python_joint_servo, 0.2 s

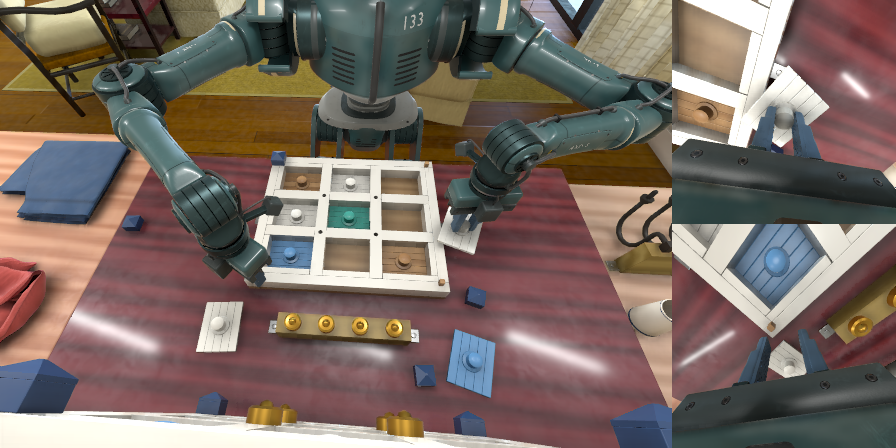R joints 91 41 -90 86 -89 91 -103, 521 -215 88, 0 0 -100, 52 85 0, 38. L joints 79 52 -78 120 86 -97 75, 387 195 77, 0 0 -100, -14 99 0, 23. Torso joints 332. Base. Camera 732 -32 599, -54 -5 -84, -7 100 -2
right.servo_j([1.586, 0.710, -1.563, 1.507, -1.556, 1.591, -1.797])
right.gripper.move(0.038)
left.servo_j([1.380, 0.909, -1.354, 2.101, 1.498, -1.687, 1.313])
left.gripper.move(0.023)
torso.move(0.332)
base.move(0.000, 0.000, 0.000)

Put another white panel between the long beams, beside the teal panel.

right.servo_j([1.579, 0.666, -1.564, 1.294, -1.562, 1.586, -1.714])
left.servo_j([1.417, 0.849, -1.383, 2.112, 1.520, -1.686, 1.118])
left.gripper.move(0.000)
